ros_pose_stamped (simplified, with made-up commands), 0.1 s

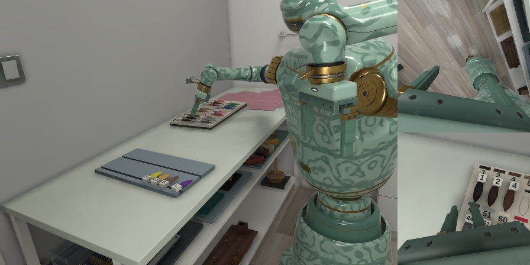R 399 -610 82, 46 -14 -88, -28 -96 1, 29. L 336 333 250, -4 0 -100, 1 -100 0, 110. Base. Camera 704 827 490, -21 -92 -33, -96 25 -10
right_pose: {position: {x: 0.3994, y: -0.6102, z: 0.0823}, orientation: {x: 0.959, y: -0.138, z: 0.244, w: 0.038}}
right_gripper: {position: 0.0291}
left_pose: {position: {x: 0.3362, y: 0.3333, z: 0.2501}, orientation: {x: -1.000, y: -0.005, z: 0.018, w: 0.001}}
left_gripper: {position: 0.1100}
base: {forward: 0.0000, left: 0.0000, turn_left: 0.000}

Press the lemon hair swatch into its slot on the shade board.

right_pose: {position: {x: 0.4412, y: -0.5626, z: 0.0828}, orientation: {x: 0.965, y: -0.079, z: 0.248, w: 0.020}}
left_pose: {position: {x: 0.3362, y: 0.3333, z: 0.2505}, orientation: {x: -1.000, y: -0.005, z: 0.018, w: 0.001}}
base: {forward: 0.0001, left: 0.0000, turn_left: 0.000}
